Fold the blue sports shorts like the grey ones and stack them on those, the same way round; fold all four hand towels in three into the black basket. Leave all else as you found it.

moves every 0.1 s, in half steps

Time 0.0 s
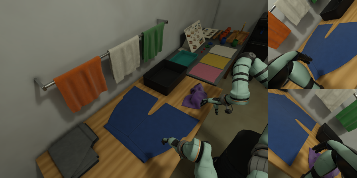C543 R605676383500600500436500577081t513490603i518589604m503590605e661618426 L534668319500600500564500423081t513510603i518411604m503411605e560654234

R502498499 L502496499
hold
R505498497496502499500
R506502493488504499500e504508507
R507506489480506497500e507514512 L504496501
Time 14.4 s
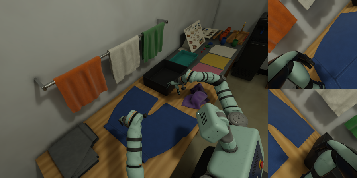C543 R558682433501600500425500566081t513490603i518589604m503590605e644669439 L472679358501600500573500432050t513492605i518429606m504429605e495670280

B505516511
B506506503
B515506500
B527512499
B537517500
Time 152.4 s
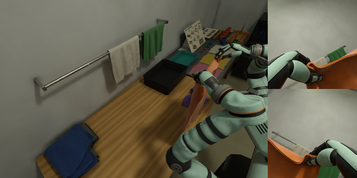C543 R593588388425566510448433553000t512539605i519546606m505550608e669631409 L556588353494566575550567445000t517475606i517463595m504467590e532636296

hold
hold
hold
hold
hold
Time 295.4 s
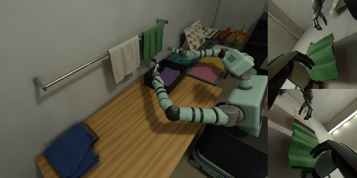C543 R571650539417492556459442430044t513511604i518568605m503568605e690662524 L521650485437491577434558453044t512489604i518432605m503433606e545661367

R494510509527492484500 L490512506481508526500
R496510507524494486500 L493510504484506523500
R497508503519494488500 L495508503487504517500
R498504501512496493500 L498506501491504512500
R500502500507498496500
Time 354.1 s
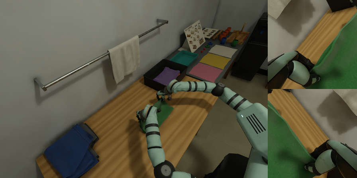C543 R536697426502600498420503559005t513527604i517544605m506545606e629661411 L497697383502600497566497425004t513473604i518456605m502457606e520661292

R532440471503500505500 L530440471505500503500
R532440471503500505500 L531440469505500503500i498521489m502514492
R532438473503500505500 L531440469503500503500
R532440473503500505500i498479489e520468503 L530438471503500505500i498522489
R529438476503500505500e518468501 L527438474505500505500
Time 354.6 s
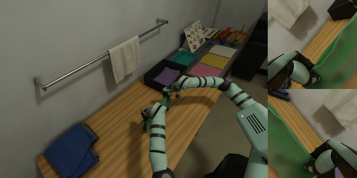C543 R545680418497600502420496559005t513527604i518544605m506546607e638653413 L506680375497600503566504425004t513473605i518456606m503456607e518653283

R524436477503500505500e513470497 L522438477505500503500m501515492
R519434482503500505500 L519434482503500503500
R514434487503500503500 L514432487503498503500t504467484
R510434492503500503500 L509434490503500503500
R508432494503500505500 L508432492505500503500
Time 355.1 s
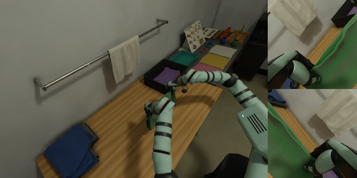C543 R549662414493600505420491559005t514528604i518544606m506546607e641644412 L510663371494600507566509425004t513473605i518457606m504457607e519644280

R508434494503500505500 L508432494505500503500m501515491
R507436496505500505500 L506436493503500505500
R505446495 L503448495
R503460497 L503462497501500502500
R502478499 L500478498
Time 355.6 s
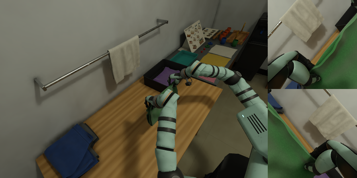C543 R550648413489599508420487559005t514528604i519544606m506546607e640638409 L511648371491599510566513426004t513473605i518457606m503457607e522638281

R502490499501500502500 L500492498502500500500
hold
R502498499
hold
hold
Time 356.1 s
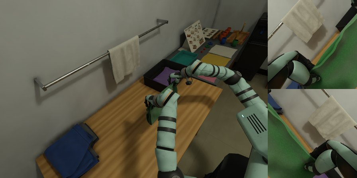C543 R550647413488599508420486559005t514528604i519544606m506546607e640638409 L511647371491599511566514426004t512473605i518457606m503457607e522637281

hold
hold
hold
hold
hold
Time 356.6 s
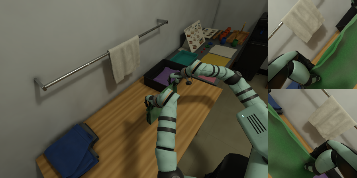C543 R550647413489599508420486559005t514528604i519544606m506546607e640638409 L511647371491599511566514426004t512473605i518457606m503457607e522637281

hold
hold
hold
hold
hold
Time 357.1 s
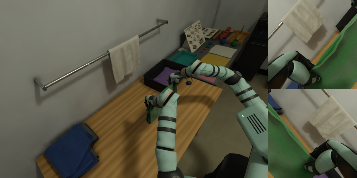C543 R550647413489599508420486559005t514528604i519544606m506546607e640638409 L511647371491599511566514426004t512473605i518457606m503457607e522637281

hold
hold
hold
hold
hold
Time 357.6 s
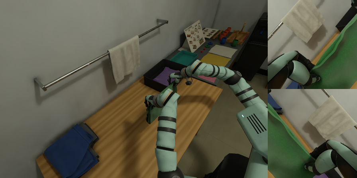C543 R550647413489599508420486559005t514528604i519544606m506546607e640638409 L511647371491599511566514426004t512473605i518457606m503457607e522637281

hold
hold
hold
B501498500
B503492500
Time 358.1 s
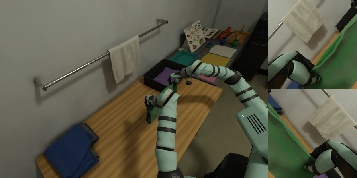C543 R550647413489599508420486559005t514528604i519544606m506546607e641638410 L511647371491599511566514426004t512473605i518457606m503457607e522637281

B506483500
B509475500
B512468500
R505498503500500500500 B515460500
B518454500
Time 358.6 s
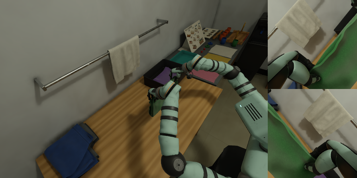C543 R556647428489599508420486559005t514528604i519544606m506546607e646638425 L517647386491599511566514426004t512473605i518457606m503457607e528638297

B519449500
B521444499
B522440499
B523438500
B524436500
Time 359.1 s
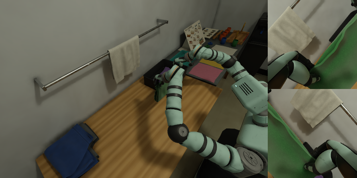C543 R568647460489599508421486559005t514528604i519544606m506546607e659638456 L530647417491599511566514426004t512473605i518457606m503457607e540638328

B524436500
L502496499 B523438500
B523439499
B522442499
B520446500
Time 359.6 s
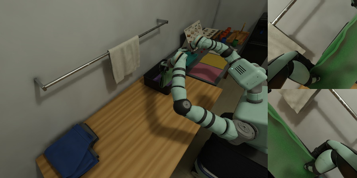C543 R582647495489599508421486559005t514528604i519544606m506546607e672638490 L543647452491599510566514426004t512473605i518457606m503457607e554637362

B518452500
B516458500
B514464500
B511471500
B508479500
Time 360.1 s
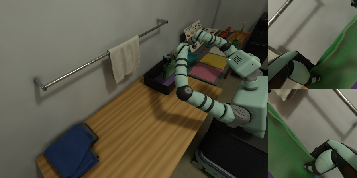C543 R591647517489599508421486559005t514528604i519544606m506546607e681637512 L552647475491599510566514426004t512473605i518457606m503457607e562637384

B504488500
R500494494
hold
hold
hold
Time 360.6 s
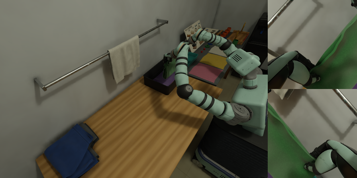C543 R592647519489599509421486559005t514528604i519544606m506546607e682638515 L553647476491599511566514426004t512473605i518457606m503457607e564637387

hold
hold
hold
hold
hold
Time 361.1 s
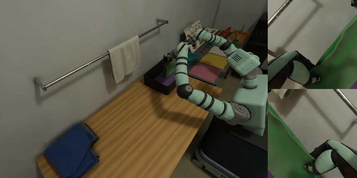C543 R592647520489599508421486559005t514528604i519544606m506546607e682638515 L553647477491599511566514426004t512473605i518457606m503457607e564637387

hold
hold
hold
hold
hold
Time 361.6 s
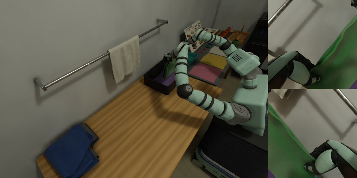C543 R592647520489599508421486559005t514528604i519544606m506546607e682638515 L553647477491599511566514426004t512473605i518457606m503457607e564637387

hold
hold
R502506499 L503506497
R500516498 L505518497
R500528500 L505530495
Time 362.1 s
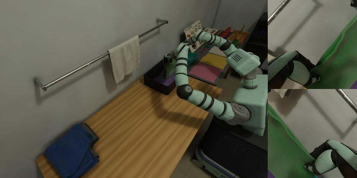C543 R592649520489599508421486559005t514528604i519544606m506546607e682639516 L553649477491599511566514426004t512473605i518457606m503457607e563639387

R500538502 L505538495
R500546502 L505544495
R500550500 L503548495498500500500
R500550500499498498500 L503552495
R500550500497498495500 L505552495497500497500
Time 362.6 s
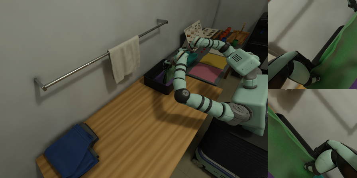C543 R591663520490599508420487559005t514528604i519544606m506546607e684645519 L554663476491599510566513426004t512473605i518457606m503457607e560645384

R500550502497500495500 L503548497497500497500
R497546503497500497500 L498544500497500497500t504466484
R489540512497500497500 L487540511495500495500
R480536520497500495500 L476536523495500495500i498522488
R475534525497500495500 L468536527495500497500
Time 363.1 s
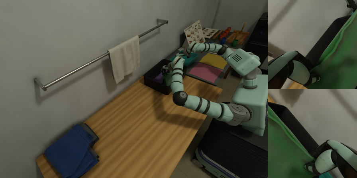C543 R588676523494600505420492559005t514528604i519544606m506546607e681651520 L551676479495600506566507425004t512473605i518457606m503457607e559651386

R473534524497500497500 L468534527497500497500
R473532524497500497500 L471532526497500497500
R475530525499500498500 L471530526
R475530525499500498500 L470530527499498498500
R473530524497500495500 L471532526497498497500
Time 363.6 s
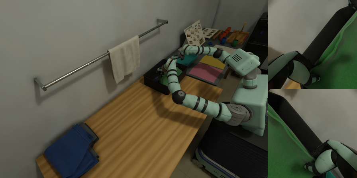C543 R580686530498600501419497559005t514527604i518544606m506546607e674657518 L543686486499600502567502425004t512473605i518457606m503457607e560657394

R475534525497500495500 L473532524497500497500
R476536523499500498500 L473534524497500497500
R479534519499500498500 L476534523496500499500
R481530518499500498500 L479530517498500500500
R486522513 L484522513498500500500
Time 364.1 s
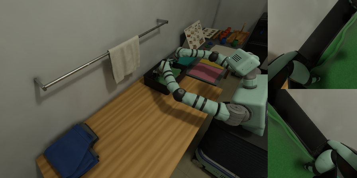C543 R573696537502600498419503559005t514527605i518544605m506545607e665662513 L535696493502600498567497425004t512474605i518457606m503457607e565662404

R492514508500500500500 L490514508
R499506504 L498506501500500500500
hold
R503496497500500500500
hold
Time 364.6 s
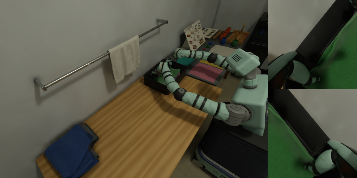C543 R572699538503600498419503559005t514527605i518544605m506545607e663664512 L534699495503600497566496425004t512474605i518457606m503457607e566664406

hold
hold
hold
L502496499
L502494499
L502494499
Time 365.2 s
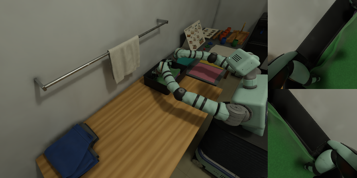C543 R572699538503600498419503559005t514527605i518544605m506545607e663664512 L534699495502600497566496425004t512474605i518457606m503457607e566663406

hold
hold
R502496499t503531486i497480490 L500496498t504467485i498521489m502514492
R500496500t501520493i498491496m498495496 Lt502478492i499510495m501504496
R500494500t499496500i499513501m497514500 L500496498t500503500i500486502m500482501
R500494500t499479500i500527500m499526499 L498494500t500520500i500475501m500470500
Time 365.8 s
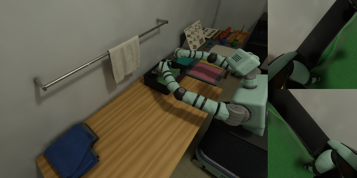C543 R571699538503600498419504559009t513527605i517547606m505549607e662664511 L533699495502600497566496425008t513473605i518453606m503452607e567663407

R500494500t500476500m498522499 Lt500524500i500472499m501475499
R500494500t500479499i500521498m499515499 L500494500t500521499i500478497m501487497
R500494500t500491499i500509499m499507499 L500494500t500509499i500490498m501494498
R500494500t500498500 L500494500t500502499i500498499m500497499
R500494500 L500496500t500499500
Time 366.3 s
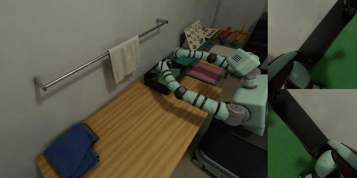C543 R570698539503600498419504559057t513504604i518574605m503573605e661663510 L532698496503600497566496425057t513496604i518425605m504427605e568663408

R500494500t500501500 L500496500
R500494500 L500494498
R500494500 L500494498
R500492500 L500494498
R502490499 L502490499
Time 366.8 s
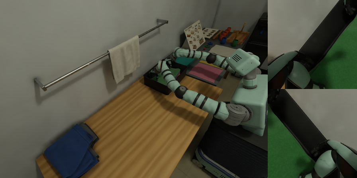C543 R569697540503600498419504559057t513505604i518574605m503574605e659663509 L532697497503600497566496425057t512495605i518426605m503426605e569663410

R503484497 L502484499
R503476497 L503476497
R503468497 L503466495
R505460497 L503460495
R505454495 L505456495
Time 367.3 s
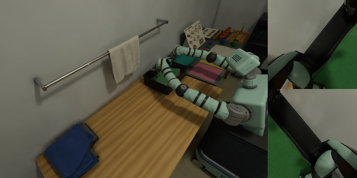C543 R569691540503600498419503559057t513505604i518574605m503574605e658660508 L531691497503600497566496425057t512495605i518426605m503426605e570659411

R508454494 L508452494
R511454490 L509454490
R511460490 L511460488
R508476492 L509476490
R505490495
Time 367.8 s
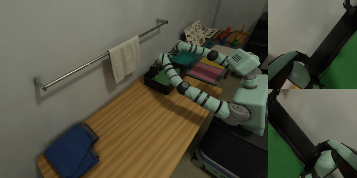C543 R571681539503600498419503559057t513505604i518574605m503574605e658655507 L533680496502600497567496425057t512495605i518426605m503426605e571654411

hold
hold
hold
hold
R507496496 L505496495
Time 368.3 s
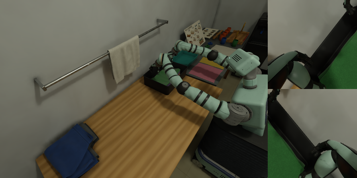C543 R571681539503600498419503559057t513505604i518574605m503574605e658655507 L533680496502600497567496425057t512495605i518426605m503426605e571654411

L505498495
hold
hold
hold
R510486492505502503500t500505500i500495500m500495500 L507486489503498505500t500496500i500506501m500505500
R518476486508504508500e529492522 L511476482508496508500e480494466
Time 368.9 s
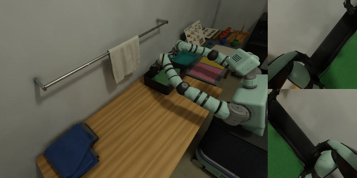C543 R572680538502600500420502560055t513505604i518573605m503573605e660655509 L533680495501600498567498426055t512495605i518427605m503427605e570654409

R526466480511506515500t500505500i500495500m500495500 L515464473515496514500t500496500i500505500m500505500
R531456477515506520500t500504500m500499500 L519456466518494517500t501500500i500500499m500501500
R533452475519508523500t500512499i500492499m500496499 L519454466520492520500t500493500i500504500m500503500
R531452475518508525500t500502500i500498500m500499500 L519454468521492522500t500499500i500501500m500501500
R526454480519508523500t500498500 L516456471523492522500t500496500i500504500m500502500
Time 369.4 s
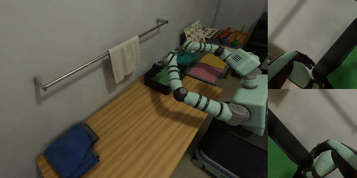C543 R579669533483597516426477563037t513516604i518565605m503567605e676651517 L537669488483597515570523432043t513489605i518434605m504433605e561651392

R520458485521506524500i500503500 L510456476523494522500t500501500i500499500m500499500
R518460488521504524500t500497500i500502500 L507458479523496522500
R515460489521502524500i500501500 L507462481523498522500t500501500
R513460491523500524500 L506464483523500524500
R513464491523498524500 L506464485523500524500
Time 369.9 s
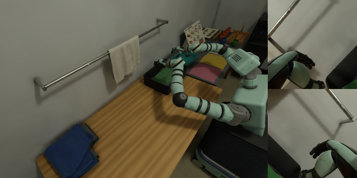C543 R582658531462585536437447558044t513511604i518568605m503567605e685650521 L538658483461585535563553443045t513489605i518433605m504432605e558650382

R512466493523500524500 L504464485521500524500m500501500
R512468495523500524500 L503468486521500524500
R508472494522500526500e513510505 L503472488523500524500
R507478496523500524500 L503478488522500526500
R507482498526498521500 L501482490520502528500
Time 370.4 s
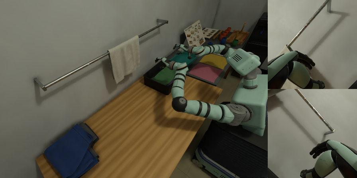C543 R584650530445566551451425545044t513511604i518568605m503567605e690653522 L538650481445567550549575455044t513489605i518433605m504433605e556654376

R504488499527496517500 L498488493515504529500
R502490500530496512500 L495490495509504529500e495512486
R501490502530494510500 L493490494506506533500e497508487
R500490502531494508500 L493490496506506534500e497512489
R500490502533494508500 L493490496506506533500
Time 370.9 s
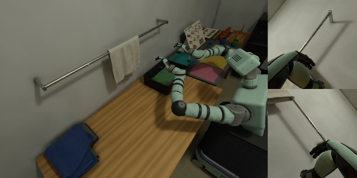C543 R584646531435540564461410517044t513511604i518568605m503567605e693657524 L536646479430540560520591463044t513489605i518433605m504433605e554657371

R499494506533494508500 L490494498504506532500
R496494507533494507500 L490492499504506534500
R496494507533494507500e502508500 L490494499504506532500
R496494507533494508500 L490494499506506533500
R497496505531494508500 L492496500506506534500
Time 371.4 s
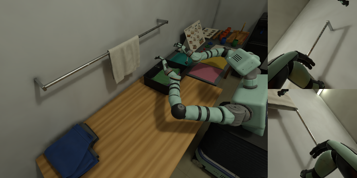C543 R582644533429514569467407485044t513511604i518568605m503567605e694660525 L533644479425514565489593466044t513489605i518433605m504433605e554660368

R497500505531494506500 L493500502504506534500
R496498507531492500500 L495500503496508530500
R497500505531490493500 L497498503489508528500
R497498503530490489500 L498496501485508527500
R497498505529492485500 L498498501483508527500e501482494
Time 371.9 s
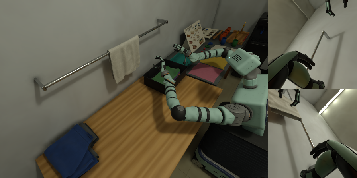C543 R581644535424497565468415459044t513511604i518568605m503567605e696661525 L531644481428498569463585464044t513489605i518433605m504433605e554661366

R494500507527492484500 L496500501483508527500
R494500507527492484500e500484498 L496500501481508526500
R494502507529492485500e499482498 L498502501481508526500
R497500505529490485500 L498504501483508527500
R497502505527490482500 L498504501481506526500
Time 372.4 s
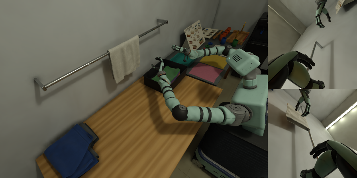C543 R578645537418492556460437433044t513511604i518568605m503567605e698656525 L530646482435492576438563453044t513489605i518433605m504433605e554657364

R494504507527492484500 L498504501481506526500
R494504507526492486500 L500506500483508527500
R495504505524494486500 L500506500484508523500
R497504503519496488500 L498506500487504517500
R500502502513496491500 L500502500491502512500
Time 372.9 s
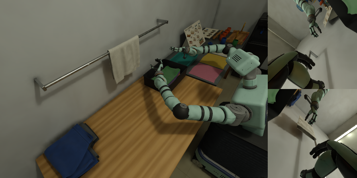C543 R576648539413491549458460418044t513511604i518568605m503567605e697652524 L529648483441490581424540449044t513489605i518433605m504433605e555653364

R502500499507498496500 L502500499495502505500
hold
hold
hold
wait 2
R499496498 L504496501
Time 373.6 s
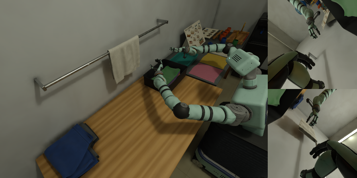C543 R576648539413491548458464417044t513511604i518568605m503567605e697651523 L529649483442491581422537449044t513489605i518433605m504433605e555652364

hold
hold
R503496497
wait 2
B500505500
B501515500
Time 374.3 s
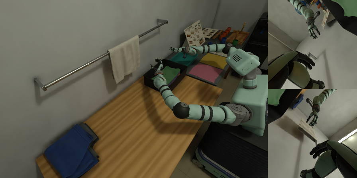C543 R576648539413491548458463417044t513511604i518568605m503567605e696651523 L529649483442491581422536449044t513489605i518433605m504433605e554652363

B502526500
B502535500
B502544500
L501496496 B503552499
B503557499
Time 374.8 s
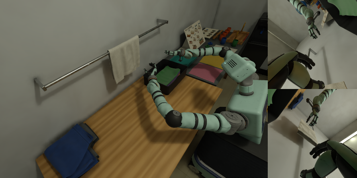C543 R561648524413491548458464417044t513511604i518568605m503567605e681651508 L513649468442491581422537449044t513489605i518433605m504433605e539652349

B503561500
B503565500
B504566500
B504565500
B503562500
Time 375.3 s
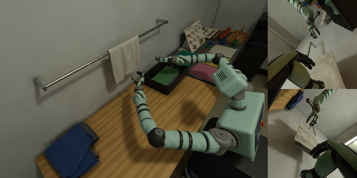C543 R538648501413491548458464417044t513511604i518568605m503567605e656651483 L490649445443491581422537449044t513489605i518433605m504433605e514652324

B503558500
B503552500
B502545499
L505498503500500502500 B502536499
B502526500
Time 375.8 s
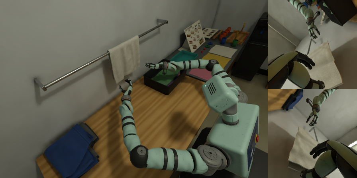C543 R516648479413491548457464417044t513511604i518568605m503567605e637651464 L468649424443491582422537449044t513489605i518433605m504433605e495652305

B501516500
hold
hold
hold
L503496497
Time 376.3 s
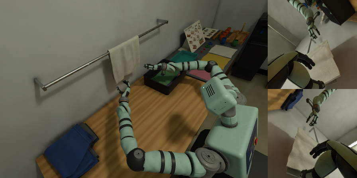C543 R514648478413491549458464417044t513511604i518568605m503567605e634651461 L466649422443491582422536449044t513489605i518433605m504433605e492652303

hold
hold
hold
hold
Lt500493500i500492500m500492500
